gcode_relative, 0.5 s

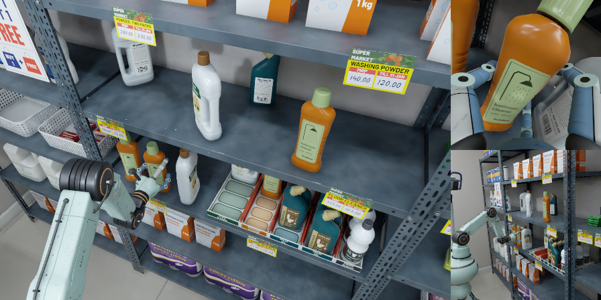R 662 168 135, 99 11 0, 11 -99 -3, 91, tips 0 -57 147, 44 28 146, -43 28 146. Base. Camera -38 -436 1071, 66 30 -69, 41 -91 0

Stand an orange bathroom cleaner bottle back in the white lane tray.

G91 G1 X-0.6 Y1.5 Z12.0 A-0.9 B-0.3 C-0.1 S77.2
M100 (thumb) 0.0 -12.0 0.7
M100 (index) 12.1 11.0 2.9
M100 (middle) -10.3 12.1 3.0
